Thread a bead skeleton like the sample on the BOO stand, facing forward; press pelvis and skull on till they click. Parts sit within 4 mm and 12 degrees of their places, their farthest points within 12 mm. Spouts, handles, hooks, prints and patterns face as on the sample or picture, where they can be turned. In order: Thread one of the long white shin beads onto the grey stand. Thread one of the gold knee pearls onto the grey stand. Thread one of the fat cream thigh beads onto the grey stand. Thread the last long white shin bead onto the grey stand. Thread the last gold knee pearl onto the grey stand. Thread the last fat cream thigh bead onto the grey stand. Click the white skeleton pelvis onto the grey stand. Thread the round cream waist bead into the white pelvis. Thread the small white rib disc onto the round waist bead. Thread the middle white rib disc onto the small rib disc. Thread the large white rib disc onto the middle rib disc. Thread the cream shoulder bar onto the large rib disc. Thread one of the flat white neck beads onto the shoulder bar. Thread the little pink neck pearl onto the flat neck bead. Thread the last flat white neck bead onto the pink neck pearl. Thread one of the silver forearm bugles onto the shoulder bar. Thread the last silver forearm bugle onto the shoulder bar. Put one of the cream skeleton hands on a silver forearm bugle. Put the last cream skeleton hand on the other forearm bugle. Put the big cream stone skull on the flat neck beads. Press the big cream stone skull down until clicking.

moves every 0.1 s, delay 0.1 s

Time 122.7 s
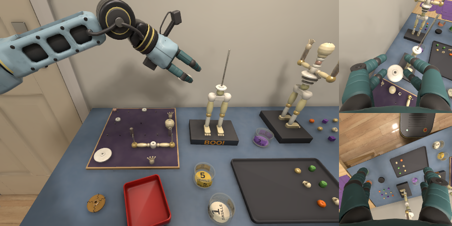C537 R596525283500600500406500534112t519434631i519566631m481566631r481434631e607507217 L517542361571562533542500409035t519526631i519474631m481473631r481526631e413532309 E520537

L539446487
L540448486m500503500
L540456486
L538466486
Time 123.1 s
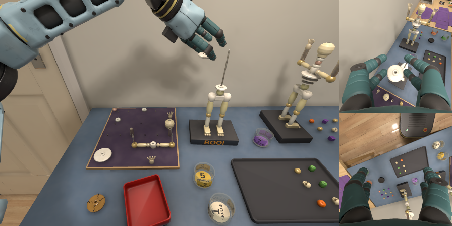C537 R596525283500600500406500534112t519434631i519566631m481566631r481434631e607507217 L529525357571562533542500409035t519526631i519474631m481474631r481526631e426522311 E520537

L529485490
L518500493r500497499
L508507497
Lm500503500
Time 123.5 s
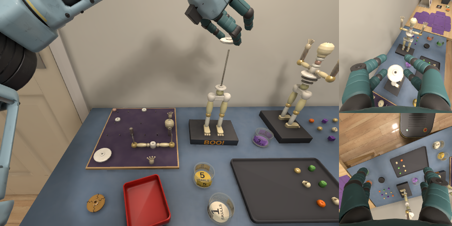C537 R596525283500600500406500534112t519434631i519566631m481566631r481434631e607507217 L539518354571562533542500409035t519526631i519474631m481474631r481526631e436517311 E520537

L500502499
hold
Lm500504499
hold
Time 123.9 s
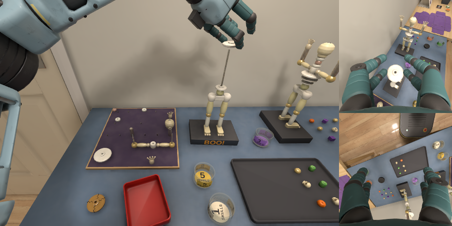C537 R596525283500600500406500534112t519434631i519566631m481566631r481434631e607507217 L540520354571562533542500409035t519526631i519474631m481474632r481526631e436518311 E520537

Lr500497500
hold
L498500499
hold
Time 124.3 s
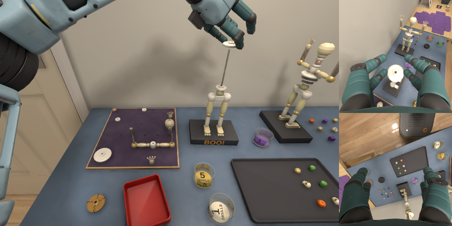C537 R596525283500600500406500534112t519434631i519566631m481566631r481434631e607507217 L540520354571562533542500409035t519526631i519474631m481474631r481526631e436518311 E520537

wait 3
L499500499
L498501500r500496499
L498503500
L498505500
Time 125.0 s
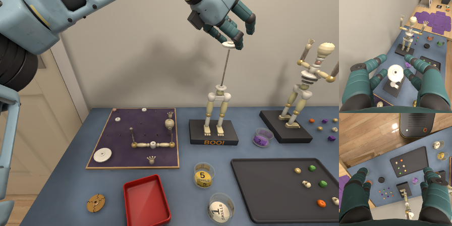C537 R596525283500600500406500534112t519434631i519566631m481566631r481434631e607507217 L540520354571562533542500409035t519526631i519474631m481474631r481526631e435518311 E520537

L499506499r500496499
L499507499
L499511499e497501500
L499515499
